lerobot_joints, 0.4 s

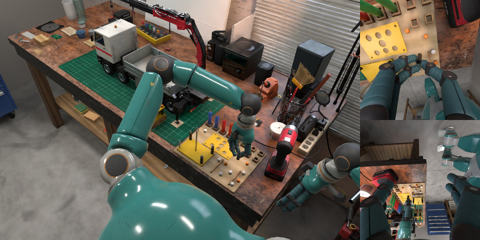R joints 117 100 -61 134 124 -78 -108, 361 -192 989, 4 33 -94, -99 12 0, 110, tips 0 -64 146, 12 63 147, -12 63 147. L joints 144 49 -102 103 -64 73 -37, 464 30 915, 0 1 -100, -39 -92 0, 1, tips 0 8 146, 12 -14 147, -12 -6 146. Torso joints 367. Base. Camera -227 -184 1735, 60 41 -69, 57 -82 0
{"right_j1.pos": 117.1, "right_j2.pos": 99.8, "right_j3.pos": -61.1, "right_j4.pos": 133.9, "right_j5.pos": 123.9, "right_j6.pos": -78.2, "right_j7.pos": -108.4, "right_grip.pos": 87, "right_thumb_x.pos": 0.0, "right_thumb_y.pos": -63.8, "right_thumb_z.pos": 145.7, "right_index_x.pos": 11.5, "right_index_y.pos": 63.1, "right_index_z.pos": 146.8, "right_middle_x.pos": -11.5, "right_middle_y.pos": 63.1, "right_middle_z.pos": 146.8, "left_j1.pos": 143.8, "left_j2.pos": 48.7, "left_j3.pos": -102.0, "left_j4.pos": 102.9, "left_j5.pos": -63.5, "left_j6.pos": 73.1, "left_j7.pos": -37.3, "left_grip.pos": 1, "left_thumb_x.pos": 0.0, "left_thumb_y.pos": 7.9, "left_thumb_z.pos": 145.7, "left_index_x.pos": 11.5, "left_index_y.pos": -13.8, "left_index_z.pos": 147.1, "left_middle_x.pos": -11.5, "left_middle_y.pos": -6.1, "left_middle_z.pos": 145.6, "t1.pos": 366.6, "forward.pos": 0.0, "left.pos": 0.0, "turn_left.pos": 0.0}

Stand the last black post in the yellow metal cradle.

{"right_j1.pos": 117.1, "right_j2.pos": 99.8, "right_j3.pos": -61.1, "right_j4.pos": 133.9, "right_j5.pos": 123.9, "right_j6.pos": -78.2, "right_j7.pos": -108.3, "right_grip.pos": 87, "right_thumb_x.pos": 0.0, "right_thumb_y.pos": -64.0, "right_thumb_z.pos": 145.7, "right_index_x.pos": 11.5, "right_index_y.pos": 62.6, "right_index_z.pos": 147.2, "right_middle_x.pos": -11.5, "right_middle_y.pos": 62.6, "right_middle_z.pos": 147.2, "left_j1.pos": 150.5, "left_j2.pos": 61.1, "left_j3.pos": -101.9, "left_j4.pos": 119.5, "left_j5.pos": -61.2, "left_j6.pos": 74.5, "left_j7.pos": -32.7, "left_grip.pos": 0, "left_thumb_x.pos": 0.0, "left_thumb_y.pos": 4.8, "left_thumb_z.pos": 144.6, "left_index_x.pos": 11.5, "left_index_y.pos": -8.8, "left_index_z.pos": 145.6, "left_middle_x.pos": -11.5, "left_middle_y.pos": -6.2, "left_middle_z.pos": 145.6, "t1.pos": 366.5, "forward.pos": 0.0, "left.pos": 0.0, "turn_left.pos": 0.0}
